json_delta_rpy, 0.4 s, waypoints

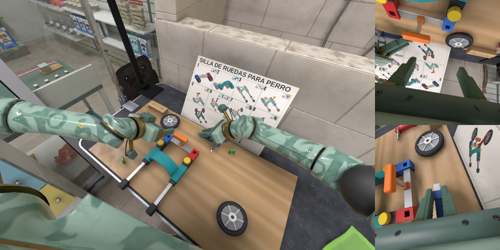R 530 115 63, 12 74 -67, 95 -28 -14, 17. L 439 255 155, 74 -18 -65, 25 97 1, 80. Base. Head 22 50. Camera 134 29 598, 59 24 -77, 38 -93 0

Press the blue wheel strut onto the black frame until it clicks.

{"right": {"position": {"x": -4.5, "y": -3.1, "z": 7.6}, "rotation": {"roll": -2.4, "pitch": 14.0, "yaw": -10.7}, "grip": 0.00}, "left": {"position": {"x": 0.0, "y": 0.0, "z": 0.1}}, "base": {"forward": 0.2, "left": -0.1, "turn_left": 0.0}, "head": {"pan": -0.2, "tilt": 0.0}}
